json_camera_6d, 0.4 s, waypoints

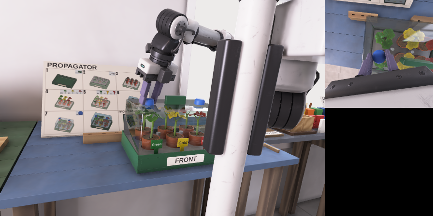R -42 -26 653, -30 85 44, 74 -8 67, 32. Base. Camera 301, 8 -97 -21
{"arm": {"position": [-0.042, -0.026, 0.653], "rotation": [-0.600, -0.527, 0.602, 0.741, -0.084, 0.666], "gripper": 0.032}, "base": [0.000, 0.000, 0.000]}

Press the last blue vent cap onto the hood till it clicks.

{"arm": {"position": [-0.042, -0.026, 0.654], "rotation": [-0.603, -0.520, 0.605, 0.741, -0.084, 0.666], "gripper": 0.045}, "base": [0.000, 0.000, 0.000]}
